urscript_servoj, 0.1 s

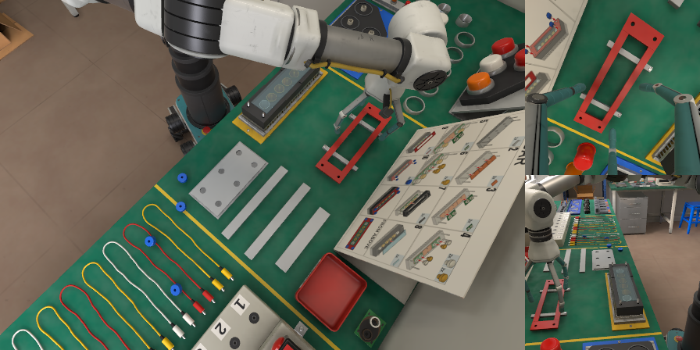R joints 109 -20 -118 49 -60 75 42, 538 281 826, 0 -1 -100, -94 -34 1, 118, tips 0 -65 200, 56 33 200, -57 33 200. Torso joints 251. Base. Camera 756 -139 1483, -31 17 -93, 50 87 -1
servoj([1.9092, -0.3543, -2.0593, 0.8470, -1.0392, 1.3111, 0.7276])
rq_move(84)
set_thumb([0.000, -0.065, 0.200])
set_index([0.056, 0.033, 0.200])
set_middle([-0.057, 0.033, 0.200])
set_torso([0.251])
set_base([0.000, 0.000, 0.0000])

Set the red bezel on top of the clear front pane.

servoj([1.9040, -0.3534, -2.0633, 0.8528, -1.0457, 1.2986, 0.7326])
rq_move(83)
set_index([0.057, 0.033, 0.200])
set_base([0.000, 0.000, 0.0001])
